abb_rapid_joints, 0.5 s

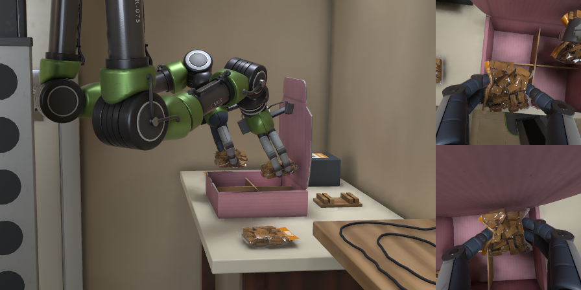R joints -31 -4 111 14 -63 125, 488 5 102, 41 -10 -91, -25 -97 0, 46, tips 0 -32 146, 12 30 147, -12 31 147. L joints 1 -13 121 44 -98 78, 427 143 102, 33 -7 -94, -24 -97 -1, 45, tips 0 31 146, 12 -30 147, -12 -31 146. Torso joints 658. Base. Camera -193 -1339 366, 36 92 -14, 93 -37 1
T_ROB_R: MoveAbsJ [-31.1,-4.2,110.8,14.5,-62.7,124.9], vmax, fine, tool0;
T_ROB_R: g_MoveTo 45.7;
T_ROB_R: Set_thumb [0.0,-31.8,145.7];
T_ROB_R: Set_index [11.5,30.3,146.7];
T_ROB_R: Set_middle [-11.5,31.5,147.0];
T_ROB_L: MoveAbsJ [1.4,-13.1,120.6,43.6,-97.9,77.8], vmax, fine, tool0;
T_ROB_L: g_MoveTo 44.8;
T_ROB_L: Set_thumb [0.0,31.4,145.8];
T_ROB_L: Set_index [11.5,-30.4,146.7];
T_ROB_L: Set_middle [-11.5,-30.6,146.4];
Set_torso [658.0];
Set_base [0.0,0.0,0.0];

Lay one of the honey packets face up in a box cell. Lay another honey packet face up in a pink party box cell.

T_ROB_R: MoveAbsJ [-31.1,-4.3,111.0,14.5,-62.8,124.9], vmax, fine, tool0;
T_ROB_R: g_MoveTo 43.1;
T_ROB_R: Set_thumb [0.0,-30.2,145.4];
T_ROB_R: Set_index [11.5,29.1,146.6];
T_ROB_R: Set_middle [-11.5,30.0,146.8];
T_ROB_L: MoveAbsJ [1.0,-13.7,120.7,44.1,-97.4,77.3], vmax, fine, tool0;
T_ROB_L: g_MoveTo 42.5;
T_ROB_L: Set_thumb [0.0,30.0,145.5];
T_ROB_L: Set_index [11.5,-28.5,146.4];
T_ROB_L: Set_middle [-11.5,-30.1,146.3];
